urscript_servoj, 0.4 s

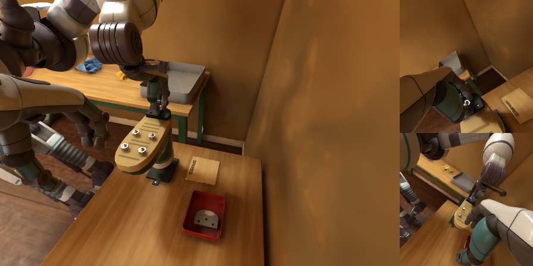R joints -4 92 59 119 131 -84 -44, 484 -374 394, -1 0 -100, 16 99 0, 72, tips 21 12 153, 30 105 155, 6 104 154. L joints 162 6 -117 113 118 -96 170, 543 -48 301, 0 1 -100, -16 -99 -1, 9, tips 22 -40 153, 34 -70 155, 9 -68 154. Torso joints 387. Camera 699 -570 632, -2 77 -64, 100 6 5
servoj([-0.0656, 1.6104, 1.0212, 2.0795, 2.2788, -1.4652, -0.7709]) # right
rq_move(100) # right
set_thumb([0.021, 0.012, 0.153]) # right
set_index([0.030, 0.105, 0.155]) # right
set_middle([0.006, 0.104, 0.154]) # right
servoj([2.8219, 0.0985, -2.0379, 1.9647, 2.0532, -1.6775, 2.9602]) # left
rq_move(236) # left
set_thumb([0.022, -0.040, 0.153]) # left
set_index([0.034, -0.070, 0.155]) # left
set_middle([0.009, -0.068, 0.154]) # left
set_torso([0.387])

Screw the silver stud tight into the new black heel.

servoj([-0.0651, 1.6109, 1.0217, 2.0777, 2.2796, -1.4664, -0.7716]) # right
set_thumb([0.021, 0.011, 0.153]) # right
set_index([0.030, 0.104, 0.155]) # right
servoj([2.7341, 0.2741, -1.8957, 2.2044, 1.5613, -1.6157, 2.4255]) # left
rq_move(255) # left
set_thumb([0.022, -0.052, 0.149]) # left
set_index([0.032, -0.061, 0.151]) # left
set_middle([0.008, -0.060, 0.151]) # left
